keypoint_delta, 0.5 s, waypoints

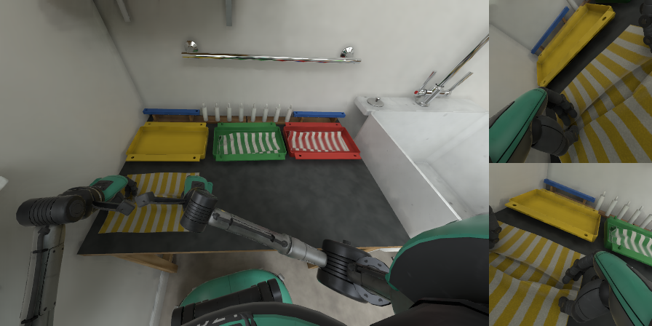R -157 485 232, -34 94 2, -3 -3 100, 28, tips 16 28 124, 24 63 125, 6 79 124, -10 40 66, -22 39 60. L -340 486 226, -14 99 4, 3 4 -100, 10, tips 16 -41 121, 24 -69 125, 6 -63 123, -10 -42 56, -22 -41 51. Base. Head -14 42. Camera 501, 3 79 62, 100 -4 0

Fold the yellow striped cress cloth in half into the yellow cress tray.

R499504500501499506502501488t500504500i500490501m500501500r500500500l500500500 L500503500500500506500502486t500497500i499509498m500503500r500501500l500500500 B500500500
